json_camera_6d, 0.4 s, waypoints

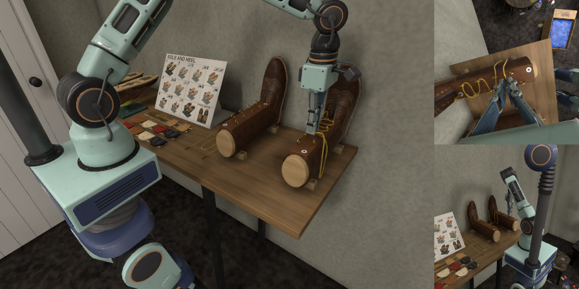R 272 -51 688, 9 84 54, -66 46 -60, 6. Base. Camera 534, -8 -84 -54
{"arm": {"position": [0.272, -0.051, 0.688], "rotation": [0.750, 0.303, -0.587, -0.655, 0.458, -0.601], "gripper": 0.006}, "base": [0.000, 0.000, 0.000]}

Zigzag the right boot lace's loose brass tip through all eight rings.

{"arm": {"position": [0.273, -0.032, 0.697], "rotation": [0.745, 0.310, -0.591, -0.661, 0.462, -0.591], "gripper": 0.000}, "base": [0.000, 0.000, 0.000]}
